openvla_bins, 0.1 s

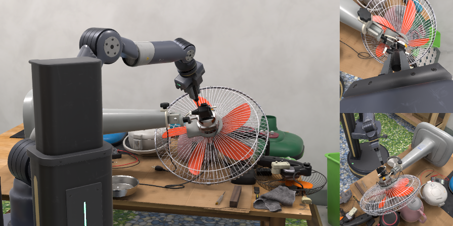R 91 -72 1765, 22 60 77, 62 -70 36, 21. Camera 683, 1 -98 -22

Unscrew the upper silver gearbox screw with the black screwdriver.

128 128 128 120 102 95 1
